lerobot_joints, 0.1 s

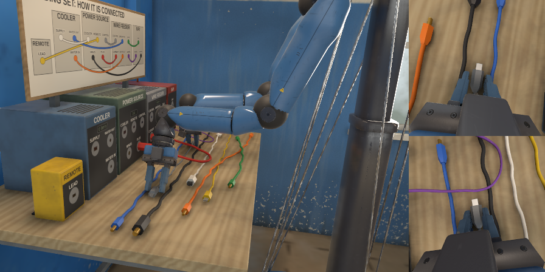R joints -10 15 72 -29 -94 100, 519 -246 20, -1 -50 -87, -100 0 1, 24. L joints -9 15 73 -30 -92 98, 523 261 20, 0 50 -87, 100 -1 0, 33. Torso joints 789. Base. Camera 236 1119 427, 16 -95 -26, -98 -18 5
{"right_j1.pos": -10.4, "right_j2.pos": 15.4, "right_j3.pos": 72.4, "right_j4.pos": -29.3, "right_j5.pos": -93.6, "right_j6.pos": 100.2, "right_grip.pos": 25, "left_j1.pos": -8.5, "left_j2.pos": 15.2, "left_j3.pos": 72.6, "left_j4.pos": -29.7, "left_j5.pos": -92.2, "left_j6.pos": 98.0, "left_grip.pos": 35, "t1.pos": 788.9, "forward.pos": 0.0, "left.pos": 0.0, "turn_left.pos": 0.0}

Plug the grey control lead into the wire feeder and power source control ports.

{"right_j1.pos": -10.4, "right_j2.pos": 15.4, "right_j3.pos": 72.3, "right_j4.pos": -29.3, "right_j5.pos": -93.5, "right_j6.pos": 100.2, "right_grip.pos": 0, "left_j1.pos": -8.5, "left_j2.pos": 15.2, "left_j3.pos": 72.6, "left_j4.pos": -29.7, "left_j5.pos": -92.2, "left_j6.pos": 98.0, "left_grip.pos": 0, "t1.pos": 788.9, "forward.pos": -0.2, "left.pos": 0.0, "turn_left.pos": 0.0}
